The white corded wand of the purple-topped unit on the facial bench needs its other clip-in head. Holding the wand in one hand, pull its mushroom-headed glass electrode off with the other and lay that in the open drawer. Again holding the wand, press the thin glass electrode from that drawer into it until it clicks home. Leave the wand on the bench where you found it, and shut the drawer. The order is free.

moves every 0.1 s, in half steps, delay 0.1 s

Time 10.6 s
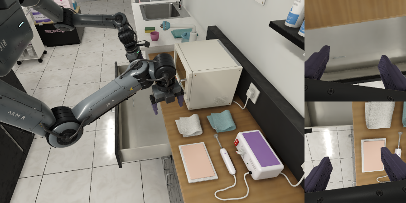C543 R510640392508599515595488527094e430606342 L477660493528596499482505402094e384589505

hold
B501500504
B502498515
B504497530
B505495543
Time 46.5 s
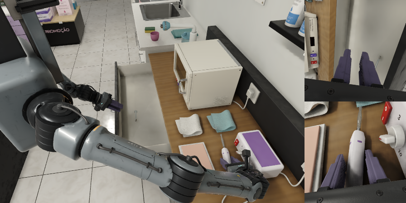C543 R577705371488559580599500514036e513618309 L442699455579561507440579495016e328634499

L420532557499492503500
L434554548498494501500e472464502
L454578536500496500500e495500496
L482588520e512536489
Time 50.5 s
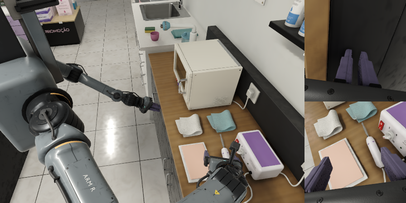C543 R558670355516562577598500480094e485599265 L504728480585551512449586493016e379657486

L490496500
L468492495500500500524
L438486491e446488527
L416478487500500500540e431480533
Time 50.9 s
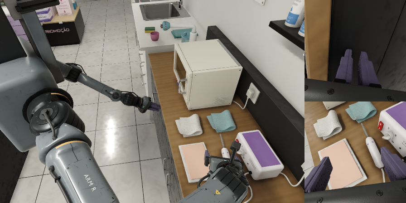C543 R559670355516562577598499480094e485599265 L499727479585551512449586493016e372656490

L413468487500500500540
L422464485500500500540
L442472489500500500540
L462482494500500500540
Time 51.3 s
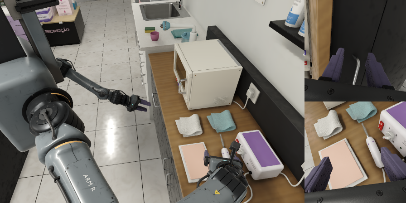C543 R558670355516562577598500480094e485599265 L483721477585552512449586493050e359652494

L483492497500500500529
hold
hold
L500500500
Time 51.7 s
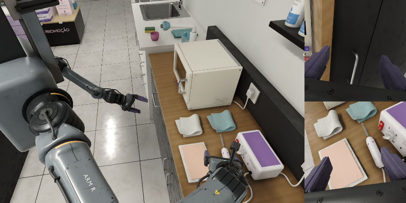C543 R558670355516562577598499480094e485599265 L477718476585552512449586493094e354650496

hold
hold
hold
hold
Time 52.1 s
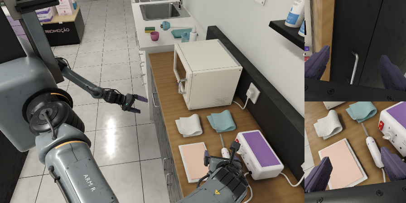C543 R558670355516562577598499480094e485599265 L477718476585552512449586493094e354650496

hold
hold
hold
hold
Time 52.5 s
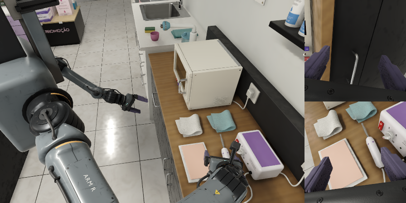C543 R558670355516562577598499480094e485599265 L477718476585552512449586493094e354650496

done
